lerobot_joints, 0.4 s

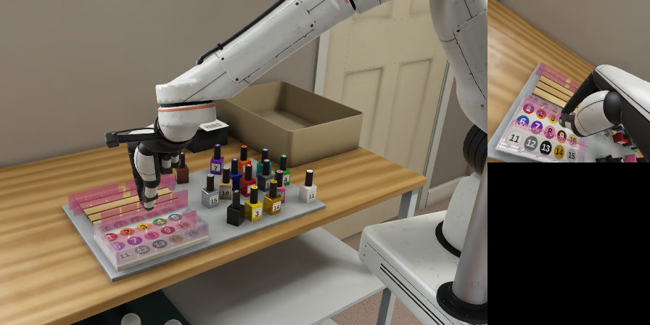R joints -72 26 102 -71 56 90, 383 551 99, 10 2 -100, 99 9 10, 0, tips 22 56 176, 24 74 179, 9 64 89, -15 60 80, -31 59 73. Torso joints 407. Camera -487 717 593, 83 -35 -43, -37 -93 4
{"j1.pos": -71.8, "j2.pos": 26.0, "j3.pos": 101.9, "j4.pos": -71.2, "j5.pos": 55.9, "j6.pos": 90.2, "grip.pos": 0, "thumb_x.pos": 21.7, "thumb_y.pos": 55.8, "thumb_z.pos": 176.4, "index_x.pos": 23.8, "index_y.pos": 74.1, "index_z.pos": 178.6, "middle_x.pos": 9.1, "middle_y.pos": 63.9, "middle_z.pos": 89.0, "ring_x.pos": -14.5, "ring_y.pos": 60.2, "ring_z.pos": 79.6, "little_x.pos": -31.1, "little_y.pos": 59.3, "little_z.pos": 72.6, "t1.pos": 406.9}

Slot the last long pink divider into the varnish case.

{"j1.pos": -71.9, "j2.pos": 26.7, "j3.pos": 102.2, "j4.pos": -71.9, "j5.pos": 55.3, "j6.pos": 91.6, "grip.pos": 0, "thumb_x.pos": 23.7, "thumb_y.pos": 73.0, "thumb_z.pos": 170.5, "index_x.pos": 26.4, "index_y.pos": 57.9, "index_z.pos": 172.5, "middle_x.pos": 9.1, "middle_y.pos": 63.9, "middle_z.pos": 88.9, "ring_x.pos": -14.8, "ring_y.pos": 60.0, "ring_z.pos": 79.3, "little_x.pos": -30.4, "little_y.pos": 59.2, "little_z.pos": 72.6, "t1.pos": 406.9}
